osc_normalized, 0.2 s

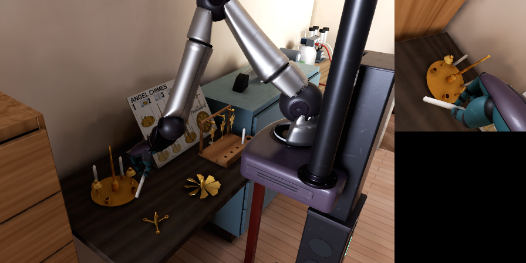R 449 239 119, 5 -13 -99, 97 25 2, 0, tips 17 37 125, 16 56 126, 6 44 67, -10 42 59, -22 41 54. Base. Camera -196 796 740, 53 -69 -49, -79 -62 2

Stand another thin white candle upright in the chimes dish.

[0.156, 0.188, 0.014, -0.319, -0.124, 0.172, 1.00, 0.000, 0.000, 0.000, 0.000, 0.000, 0.000, 0.000, 0.000, 0.000, 0.005, 0.006, -0.007, -0.002, -0.002, -0.006, 0.000, 0.000, 0.000]
